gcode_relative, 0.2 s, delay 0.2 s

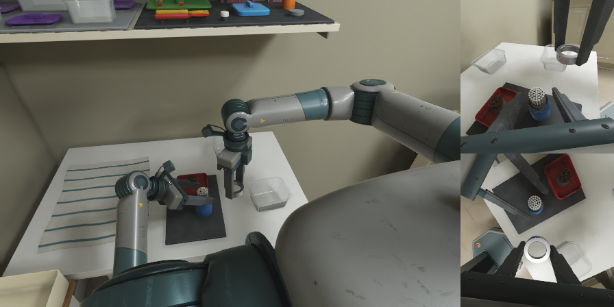R 555 48 163, 0 0 -100, 74 -67 0, 58. L 610 144 103, 30 -73 -61, -92 -38 0, 72. Camera 10 206 762, 75 -20 -63, -25 -97 1

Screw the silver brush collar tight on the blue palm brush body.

T1 G91 G1 X17.0 Y29.1 Z-2.7 A0.0 B0.0 C0.0 S48.2
T2 G91 G1 X-0.1 Y-1.9 Z-22.2 A-4.8 B-1.5 C-5.5 S72.3
